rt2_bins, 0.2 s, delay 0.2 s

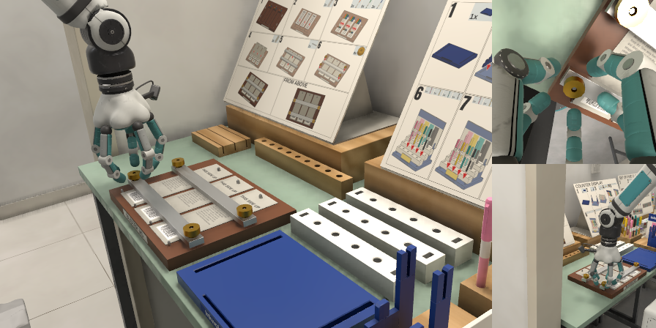R 422 6 57, 1 1 -100, -39 -92 -1, 54, tips 0 -35 146, 33 -11 146, 21 28 146, -20 28 147, -34 -11 147. Base. Camera 205 -822 392, 45 81 -39, 85 -52 -9

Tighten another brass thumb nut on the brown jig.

0 116 115 152 128 128 128 167 128 128 128 128 128 128 128 128 128 128 128 128 128 128 128 128 128 128
